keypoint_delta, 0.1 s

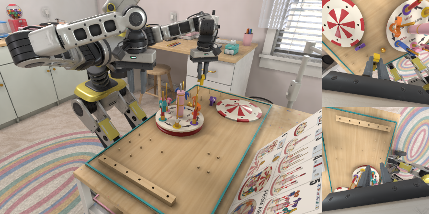R -72 286 617, 0 100 0, -98 0 21, 26. L 185 359 909, 0 100 0, -98 0 -18, 13. Base. Camera 527, 0 50 87, 100 0 0

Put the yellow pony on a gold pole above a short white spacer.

R500500500 L485481473506500496495500503 B500500500
